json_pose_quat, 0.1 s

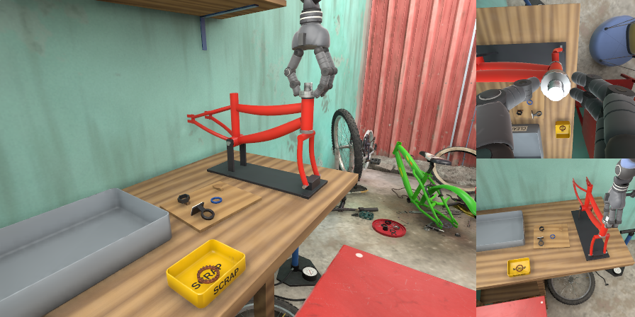R 686 -178 1101, 0 0 -100, -91 41 0, 52, tips 0 -38 176, 15 36 178, -15 37 178. Base. Camera 587 673 1169, 35 -88 -32, -93 -35 -4
{"arm": {"position": [0.686, -0.178, 1.101], "rotation": [0.000, 0.544, -0.839, 0.002], "gripper": 0.052, "thumb": [0.000, -0.038, 0.176], "index": [0.015, 0.036, 0.178], "middle": [-0.015, 0.037, 0.178]}, "base": [0.000, 0.000, 0.000]}

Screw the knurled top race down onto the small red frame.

{"arm": {"rotation": [0.001, 0.711, -0.703, 0.003], "gripper": 0.053, "index": [0.015, 0.036, 0.177]}}
